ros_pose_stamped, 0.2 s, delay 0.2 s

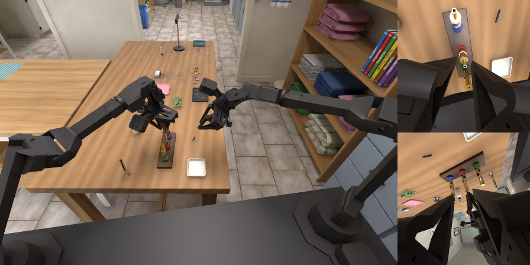R 380 -93 180, 22 66 -72, -93 35 4, 30. L 426 45 128, 7 -10 -99, -56 -83 4, 24. Camera -127 -12 649, 70 -10 -71, -14 -99 0
right_pose: {position: {x: 0.3799, y: -0.0932, z: 0.1799}, orientation: {x: -0.522, y: 0.767, z: 0.226, w: 0.296}}
right_gripper: {position: 0.0300}
left_pose: {position: {x: 0.4264, y: 0.0450, z: 0.1283}, orientation: {x: 0.954, y: -0.292, z: 0.050, w: 0.035}}
left_gripper: {position: 0.0235}

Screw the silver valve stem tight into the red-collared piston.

right_pose: {position: {x: 0.3799, y: -0.0932, z: 0.1799}, orientation: {x: -0.522, y: 0.768, z: 0.226, w: 0.296}}
left_pose: {position: {x: 0.4226, y: 0.0453, z: 0.1460}, orientation: {x: 0.959, y: -0.267, z: 0.080, w: 0.055}}
left_gripper: {position: 0.0403}
